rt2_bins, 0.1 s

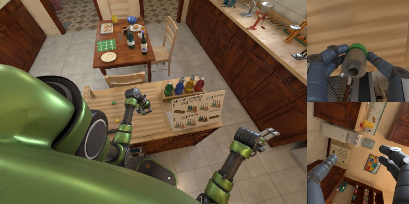R 514 -436 331, 64 -73 -24, 42 7 90, 80, tips 0 -49 146, 12 48 147, -12 48 147. L 439 283 143, -2 6 -100, 34 -94 -7, 33, tips 0 24 145, 12 -25 146, -12 -27 146. Base. Camera 95 31 964, 47 24 -85, 45 -89 0

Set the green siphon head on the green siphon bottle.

0 128 128 128 128 128 128 94 128 128 128 128 128 128 128 128 128 145 123 136 128 128 140 218 128 128 128 128 128 128 128 128 128 128 128 128
